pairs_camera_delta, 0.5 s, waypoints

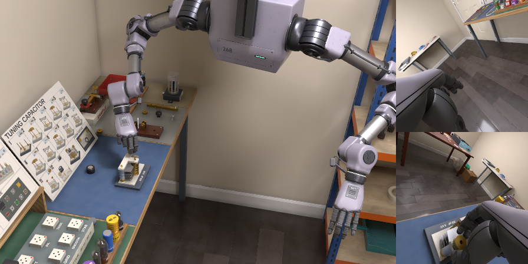R -263 60 1788, -5 83 56, 38 54 -76, 30, tips 15 25 124, 22 69 125, 5 69 125, -11 40 65, -27 37 60. L 446 283 1463, -4 83 56, 43 -49 76, 96, tips 15 12 123, 26 -105 124, 5 -106 125, -16 -106 122, -40 -102 103. Base. Camera 1158, 4 -83 -56

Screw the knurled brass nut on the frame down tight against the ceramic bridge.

R: position x=+0 y=-1 z=-1 rotation rx=+1.3 ry=-28.8 rz=-20.5 grip=-9 thumb thumb_x=+0 thumb_y=+3 thumb_z=+0 index index_x=+0 index_y=-4 index_z=+0 middle middle_x=+0 middle_y=-6 middle_z=+0 ring ring_x=+0 ring_y=+0 ring_z=+0 little little_x=+0 little_y=+0 little_z=+0 | L: position x=+0 y=+0 z=+0 | base forward=+0 left=+0 turn_left=+0.0
